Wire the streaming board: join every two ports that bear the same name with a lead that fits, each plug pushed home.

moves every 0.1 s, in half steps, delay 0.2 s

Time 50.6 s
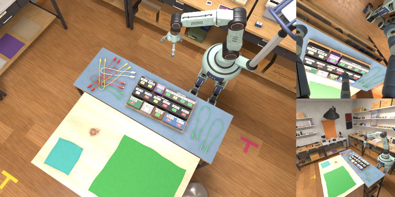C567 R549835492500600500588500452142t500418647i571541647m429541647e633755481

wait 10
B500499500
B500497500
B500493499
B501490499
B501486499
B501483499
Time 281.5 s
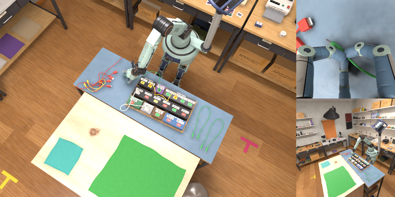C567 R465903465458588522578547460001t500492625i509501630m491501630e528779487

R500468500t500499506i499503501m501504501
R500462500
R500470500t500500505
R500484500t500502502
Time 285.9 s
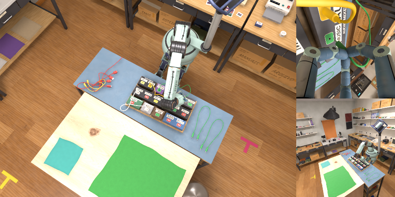C567 R570878409552572546566432531000t500496631i509505634m491505634e552798457

hold
hold
hold
hold
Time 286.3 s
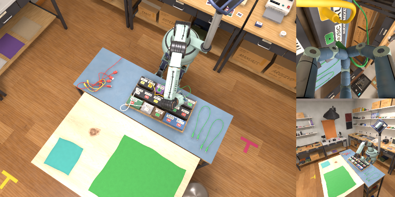C567 R570878409552572546566432531000t500496631i509505634m491505634e552798457

hold
R500502500496500501500
R499506498487500503500
R499508498485500504500
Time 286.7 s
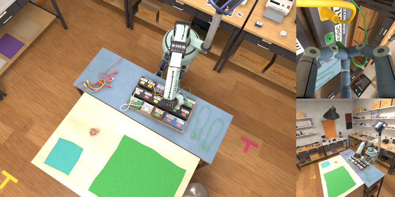C567 R570878408552572546566432532000t500496631i509505634m491505634e552798457

R499508498
R502510499
R504510499
R506508501
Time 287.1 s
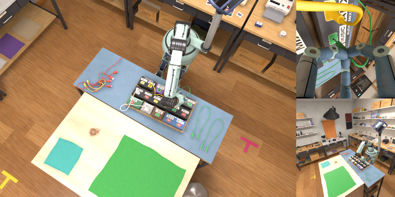C567 R570880408551576540567436536000t500496631i509505634m491505634e552795459

R504506499
R503506500
R500508500
R498510501
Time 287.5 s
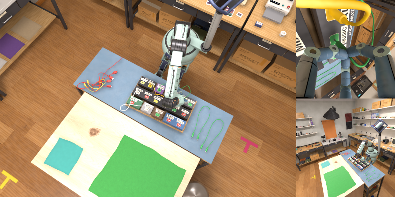C567 R571881408551576540567436536000t500496631i509505634m491505634e553796459

R498514501
R498516501
R499516498
R499518498498500501500
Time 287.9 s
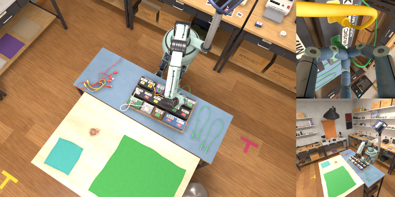C567 R571883408551576540567435536000t500497631i509505634m491506634e552796458

R500520500
R500522500
R500520500
hold
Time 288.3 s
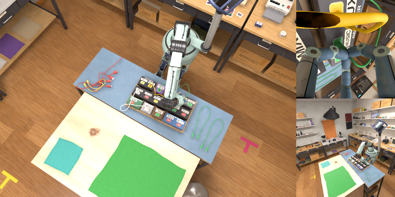C567 R571884408551576540567436537000t500497631i509506634m491506634e552797458

hold
R501508502
R501498502t500517484
R500496500t500511489i477486476m522485476
R499494498t500500497i490493490m510493490
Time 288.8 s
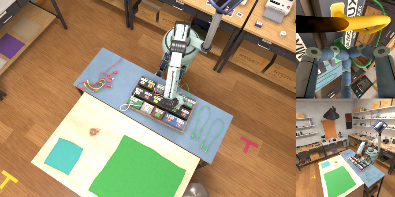C567 R570885408551576540567436537000t500498630i509506634m491507634e552797458

R498492497t500484503i507503498m493503498
R495488497t500483503i509506499m491505499
R491482495t500486503i510508500m490507501
R488478491t500495500i505504501m494504501
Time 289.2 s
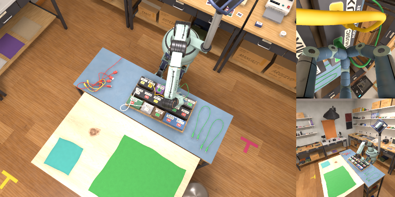C567 R570884408551576540567436537002t500493630i510504632m491504632e552797458

R483464485i501501500m499501500
R478450484t500496499i503501500m497502500
R470438498494504502500
R460434514489508506500t500497500
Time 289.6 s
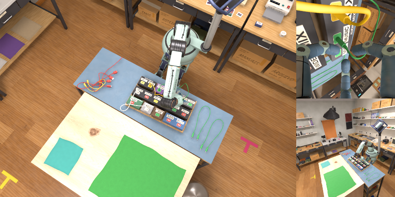C567 R568878406551577540568436537025t500480633i518511633m482511633e551796459

R442438536489514509500
R429452553491518512500
R421464562493520513500
R418472567494522512500
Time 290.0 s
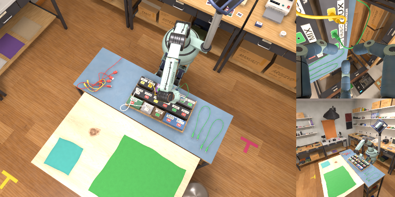C567 R559865408550581532572441536032t500476632i521512633m479512633e549786467

R416480568494522512500
R417486570495522514500
R419492571497524515500
R419494571495524517500
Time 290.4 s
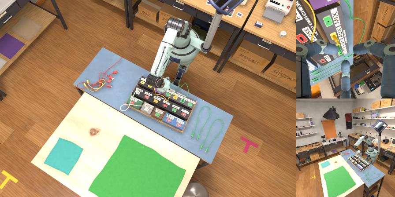C567 R541859422547586519582450526032t500476633i521512633m479512633e545773483

R420496570497524515500
R420500570498524517500
R419504571498524517500
R421506572498522517500
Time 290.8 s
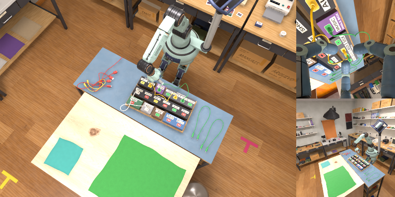C567 R524858437540591508591459512032t500476633i521512633m479512633e544765496

R421508572498524517500
R421510572501524517500
R420512573501522517500
R421514572501522517500
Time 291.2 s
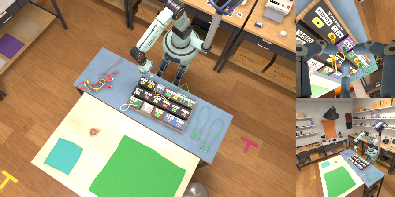C567 R506859452530596499595470496032t500476633i521512633m479512633e544761505

R423516570502522516500
R423520570502520516500
R423524570502520516500
R423526570504518515500
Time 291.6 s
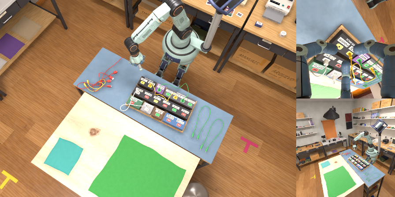C567 R491862466519598495596480481032t500476633i521512633m479512633e542760510

R423530568504518515500
R423534568504516515500
R425538566505514513500
R428546564506514511500
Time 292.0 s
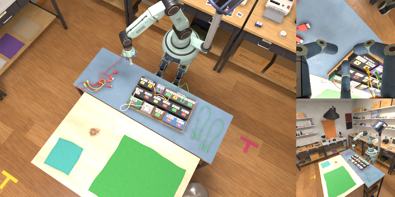C567 R472868483507600495593491465032t500476633i521512633m479512633e536761513

R434558559506512508500
R439566552506508508500
R460564534505504503500
R480554516503502498500
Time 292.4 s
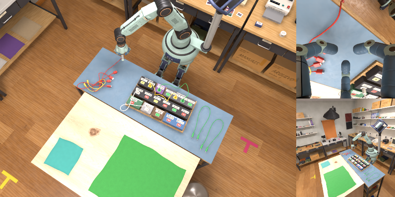C567 R457877497500600498590499456032t500476633i521512633m479512633e526766514

R491532505
hold
hold
hold
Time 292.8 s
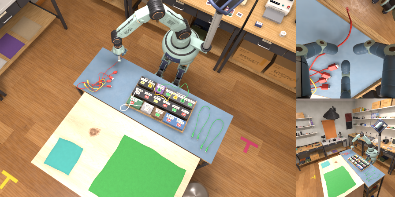C567 R450888502500600500589500454032t500476633i521512633m479512633e517772514

R503532498502500499500
R505562496
R503568498
R500554500
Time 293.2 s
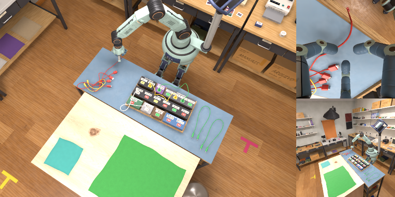C567 R451891502500600501589500454032t500476633i521512633m479512633e516773513

R501538502
R501524502
R500510500
hold
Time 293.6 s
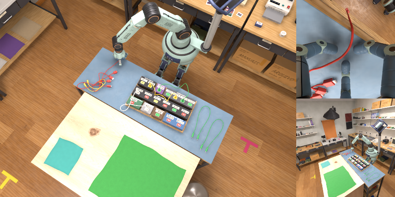C567 R451903502501600501589500454032t500476633i521512633m479512633e510778511

R500500500t500506500i496498500m504497500
hold
Rt500505500i496498500m504497500
Rt500504500i496498500m504498500
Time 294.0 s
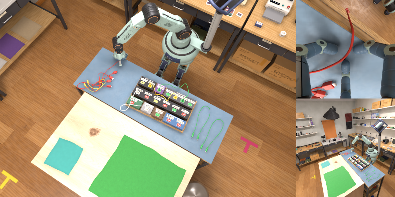C567 R451904502500600501589500454030t500477633i520511633m480512633e509779511

Ri496498500m504498500
Rt500503500i496498500m504498500
Rt500504500i496497500m504498500
Rt500504500i496497500m504497500
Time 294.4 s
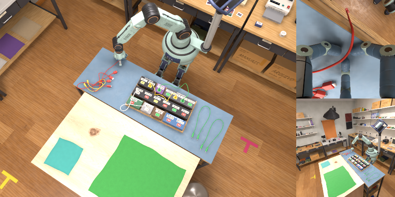C567 R451904502500600501589500454018t500484633i515509633m485509633e509779511

Rt500504500i496497500m504497500
Rt500505500i495498500m504497500
Rt500505500i495498500m505498500
Rt500505500i495498500m505498500
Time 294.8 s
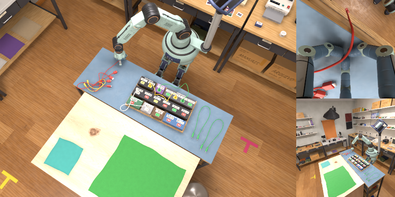C567 R451904502500600501589500454008t500488633i510506633m490506633e509779511

R500498500t500501499i499499499m501500499
R500488500t500505497i493496495m507496495
R500476500t500509493i488493490m512493490
R500458500t500512492i485491487m515491487
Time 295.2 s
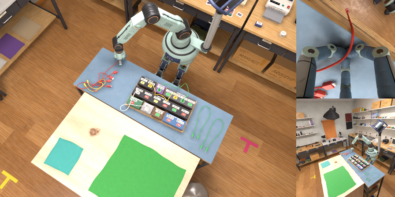C567 R451904502500600501589500454000t500492633i507504634m493504634e509779511

R499448498
R499462498
hold
hold
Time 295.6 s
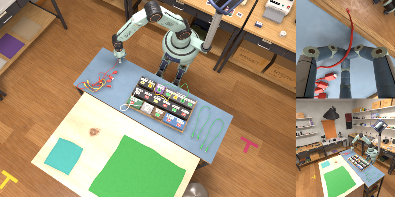C567 R451896502500600501589500454000t500494632i505504632m494503632e514775512

hold
hold
R501476504
R501448507498502501500
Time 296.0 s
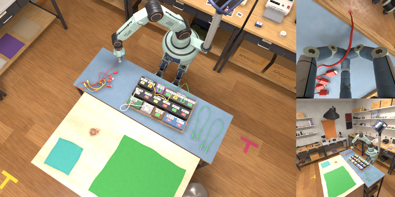C567 R451894502500600501589500454000t500494632i505504632m494503632e514774513

R500424510
R500412510
R499404508
R500404503
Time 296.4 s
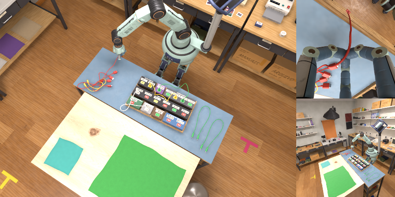C567 R451884503500600500588500453000t500494632i505504632m494503632e519770515

R498404501
R500404500
R500404500
R499404498
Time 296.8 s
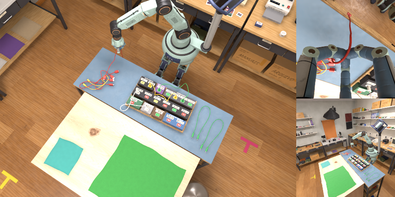C567 R451866504499600500588501453000t500494632i505504632m494503632e528764517

R500404497
R501406494500502497500
R499418488500514500500
R500426480501528502500t500512490i486491487m515492487
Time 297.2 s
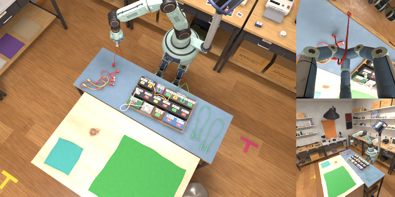C567 R451843504500600500588500453000t500494633i505504632m494503632e534761519

R501448472502534499500t500512491
R498458466499534498500
R498470456500534500500
R502480448500536500500
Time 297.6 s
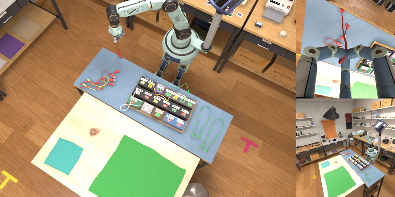C567 R452827500500600501579501438000t500494633i505504632m494503633e536760518

R501488443500536500500
R501492443500534500500
R503496442499534498500
R503496442497534500500
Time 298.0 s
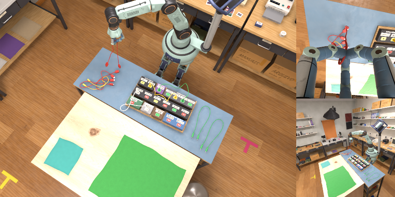C567 R452822490500600501560501420000t500494633i505504632m494503633e534762515

R502498440500534500500
R500500442500534500500
R500500442498536501500
R501500443498534501500
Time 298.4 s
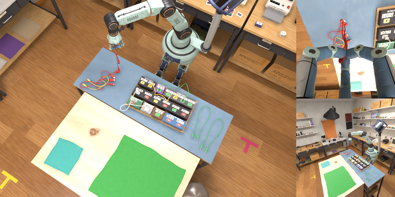C567 R452821477500600501538501407000t500494633i505504632m494503633e531764511

R501500443500534500500
R499502440500536500500
R497502441500536500500
R500500442498534501500
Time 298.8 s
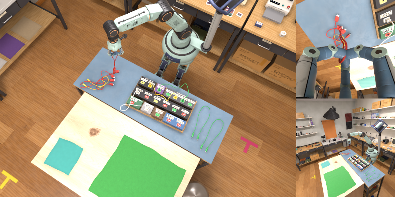C567 R452821466500600501515501401000t500494633i505504632m494503633e527768506

R500500442498534501500
R500500444499534498500
R499502453499528498500
R499502463498522501500
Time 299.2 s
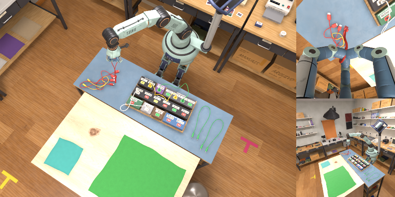C567 R452821452499600501485501401000t500494633i505504632m494503633e523774499

R501500479498512501500
R501500494500504500500
R498500501
hold
